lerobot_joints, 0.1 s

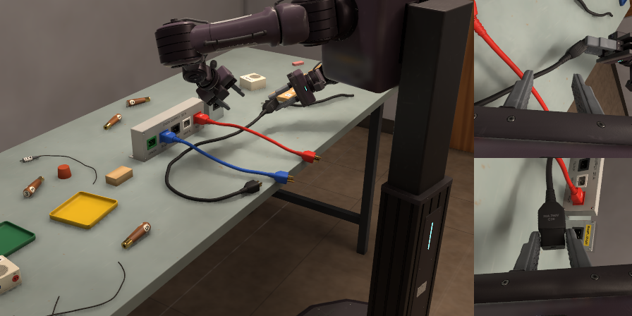R joints 25 63 -68 109 -3 1 -37, 472 -99 94, 53 71 -45, 34 31 89, 33. L joints 77 54 -101 99 -34 23 114, 485 75 148, 3 -75 -66, -42 -61 67, 50. Torso joints 844. Base. Camera -764 1279 834, 64 -62 -45, -70 -71 0
{"right_j1.pos": 25.0, "right_j2.pos": 62.7, "right_j3.pos": -68.3, "right_j4.pos": 108.9, "right_j5.pos": -3.3, "right_j6.pos": 1.2, "right_j7.pos": -37.0, "right_grip.pos": 30, "left_j1.pos": 77.1, "left_j2.pos": 53.6, "left_j3.pos": -100.8, "left_j4.pos": 98.9, "left_j5.pos": -34.1, "left_j6.pos": 22.5, "left_j7.pos": 113.6, "left_grip.pos": 45, "t1.pos": 843.7, "forward.pos": 0.0, "left.pos": 0.0, "turn_left.pos": 0.0}

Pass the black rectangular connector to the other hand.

{"right_j1.pos": 21.4, "right_j2.pos": 64.0, "right_j3.pos": -68.9, "right_j4.pos": 108.4, "right_j5.pos": 5.5, "right_j6.pos": 7.2, "right_j7.pos": -45.0, "right_grip.pos": 0, "left_j1.pos": 74.5, "left_j2.pos": 49.4, "left_j3.pos": -100.1, "left_j4.pos": 93.8, "left_j5.pos": -32.2, "left_j6.pos": 31.0, "left_j7.pos": 110.1, "left_grip.pos": 45, "t1.pos": 843.8, "forward.pos": 0.2, "left.pos": 0.0, "turn_left.pos": 0.0}
